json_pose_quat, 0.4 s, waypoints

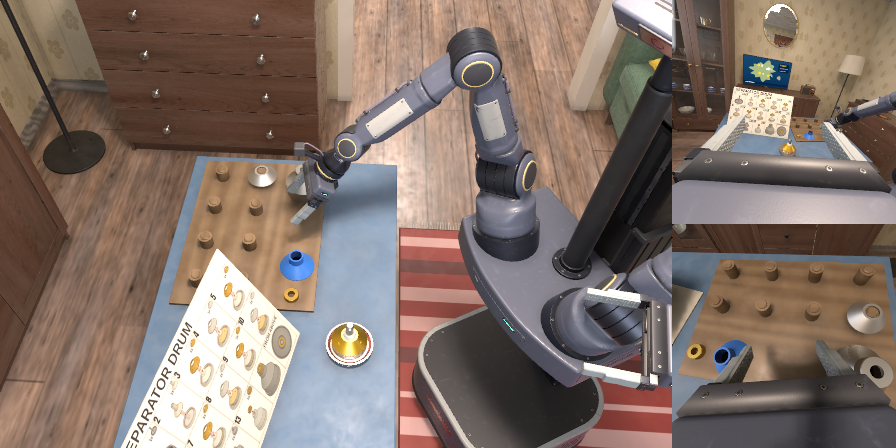R 519 -374 97, 60 -16 -79, -29 -96 -3, 91. L 300 288 412, 77 -64 -7, -63 -77 8, 110. Base. Camera 816 534 1213, -25 -57 -78, -91 41 0
{"right": {"position": [0.519, -0.374, 0.097], "rotation": [0.035, 0.935, -0.141, 0.324], "gripper": 0.091}, "left": {"position": [0.300, 0.288, 0.412], "rotation": [0.259, 0.697, -0.220, 0.631], "gripper": 0.110}, "base": [0.000, 0.000, 0.000]}

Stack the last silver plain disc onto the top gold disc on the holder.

{"right": {"position": [0.530, -0.534, 0.078], "rotation": [0.086, 0.913, -0.283, 0.281]}, "left": {"position": [0.300, 0.287, 0.412]}}
